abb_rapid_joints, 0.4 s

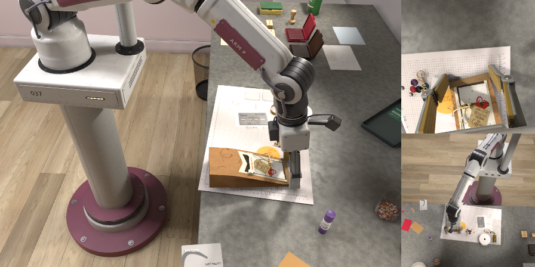R joints -67 64 59 7 48 -33, 278 669 776, -2 18 -98, 99 10 0, 83. Camera 840 508 1444, -70 -9 -71, -12 99 0
MoveAbsJ [-67.0,63.5,59.2,6.8,48.4,-33.1], vmax, fine, tool0;
g_MoveTo 83.1;

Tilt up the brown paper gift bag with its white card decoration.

MoveAbsJ [-65.6,52.7,76.4,12.7,32.0,-28.7], vmax, fine, tool0;
g_MoveTo 82.4;
